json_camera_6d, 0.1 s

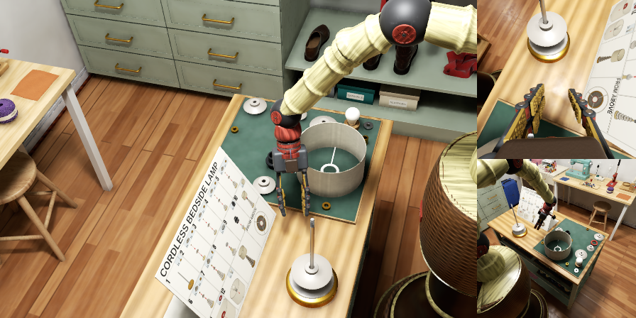R 156 135 1563, 11 92 38, -99 12 2, 47. Base. Camera 1383, -9 -66 -75
{"arm": {"position": [0.156, 0.135, 1.563], "rotation": [0.024, 0.379, -0.925, -0.993, 0.115, 0.021], "gripper": 0.047}, "base": [0.000, 0.000, 0.000]}

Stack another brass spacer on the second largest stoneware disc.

{"arm": {"position": [0.137, 0.098, 1.612], "rotation": [0.129, 0.369, -0.920, -0.979, 0.196, -0.058], "gripper": 0.038}, "base": [0.000, 0.000, 0.000]}
